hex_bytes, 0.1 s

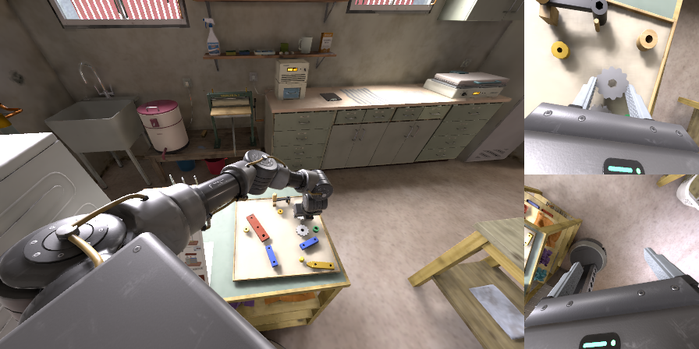R 612 343 -26, 0 100 0, 82 0 -57, 110. L 186 707 510, -3 93 36, 100 0 8, 52. Base. Head 35 41. Camera 1545, 0 66 75, 100 0 0

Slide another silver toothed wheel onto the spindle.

8008008008008008000008577677A78108077CE9D7800800800800800
